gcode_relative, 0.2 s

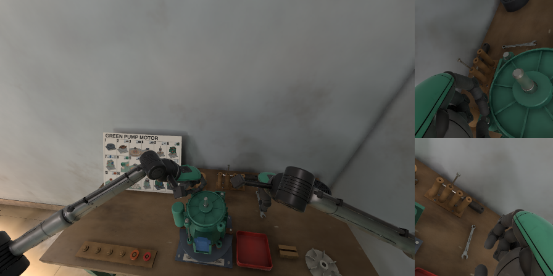R 398 -124 263, 0 -1 -100, 100 -9 0, 12, tips 17 28 106, 17 66 108, 6 43 74, -10 40 66, -21 39 60. L 437 101 213, 1 -1 -100, -71 71 -1, 0, tips 15 -38 106, 23 -56 109, 6 -44 70, -9 -41 62, -22 -41 56. Base. Camera 97 10 693, 82 9 -57, 11 -99 0

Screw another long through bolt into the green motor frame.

T1 G91 G1 X0.0 Y0.0 Z0.0 A0.0 B0.0 C0.0 S12.3
